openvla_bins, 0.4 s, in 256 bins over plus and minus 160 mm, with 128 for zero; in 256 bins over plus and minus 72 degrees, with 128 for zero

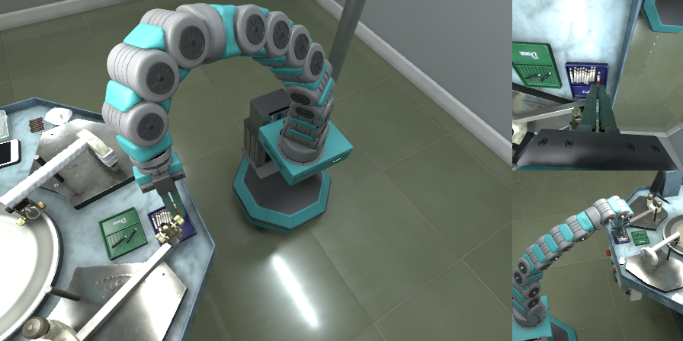R -166 89 606, 10 73 67, 89 -36 26, 4. Camera 1354, 5 -52 -85

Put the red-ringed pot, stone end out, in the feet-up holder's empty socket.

106 103 142 128 128 128 0
